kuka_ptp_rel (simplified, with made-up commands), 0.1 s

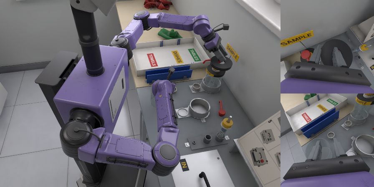R joints 78 1 86 105 40 48 19, 315 274 173, 8 78 -62, 100 -10 0, 40. L joints 105 87 86 109 68 65 -5, 574 408 307, 70 -15 -69, -20 -98 0, 39. Torso joints 764. Base. Camera 346 -527 962, -15 66 -74, 97 23 0

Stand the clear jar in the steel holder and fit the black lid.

R: PTP_REL {A1 -1.23, A2 -0.08, A3 -0.93, A4 -0.78, A5 -1.05, A6 -1.01, A7 0.20}
L: GRIP(34.9)
